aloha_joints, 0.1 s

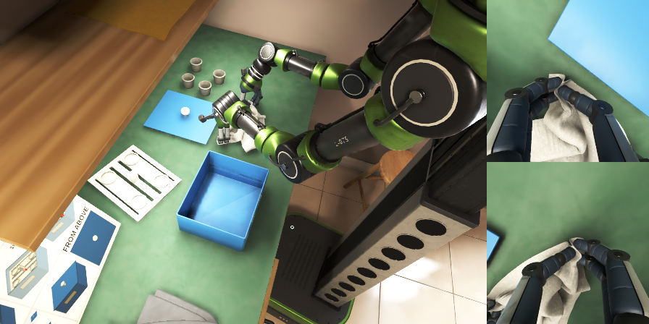R joints 14 9 71 40 -69 99, 535 -264 16, 0 0 -100, -56 -83 0, 0, tips 0 3 142, 12 17 145, -12 14 145. L joints -29 18 58 20 -40 149, 545 -60 15, -1 0 -100, 66 -75 -1, 0, tips 0 -6 140, 12 -17 144, -12 -16 145. Torso joints 760. Base. Camera 183 618 934, 21 -54 -81, -88 -47 9
[-0.499, 0.318, 1.012, 0.353, -0.699, 2.594, 0.00, 0.000, -0.006, 0.140, 0.012, -0.017, 0.144, -0.012, -0.016, 0.145, 0.238, 0.157, 1.235, 0.697, -1.204, 1.734, 0.00, 0.000, 0.003, 0.142, 0.012, 0.017, 0.145, -0.012, 0.014, 0.145, 0.760, 0.000, 0.000, 0.000]

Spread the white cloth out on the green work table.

[-0.499, 0.305, 1.053, 0.344, -0.725, 2.607, 0.00, 0.000, -0.019, 0.131, 0.012, -0.002, 0.139, -0.012, -0.002, 0.140, 0.239, 0.148, 1.269, 0.693, -1.224, 1.749, 0.00, 0.000, 0.020, 0.130, 0.012, 0.001, 0.139, -0.012, -0.004, 0.138, 0.760, 0.000, 0.000, 0.000]
